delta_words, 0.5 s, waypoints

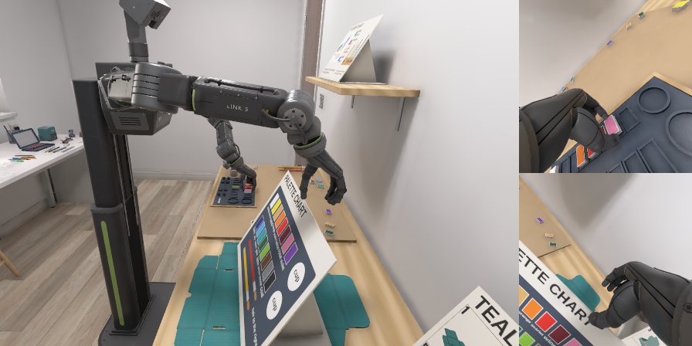R 135 273 582, -16 99 1, 97 15 20, 47, tips 13 9 104, 18 69 105, 3 69 105, -11 69 102, -23 71 91. L -34 524 1167, 0 100 0, -100 0 1, 16, tips 13 -18 104, 13 -55 105, 5 -38 52, -8 -36 47, -19 -35 43. Base. Camera 563, 1 36 93, 100 -3 0

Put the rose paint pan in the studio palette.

R right 0 tipaway 0 close 1t500500500i500500500m500500500r500501500l500500500 L right 3 down 8 cw 1 close 15t501486497i501513496m500500500r500500500l500500500 B500500500
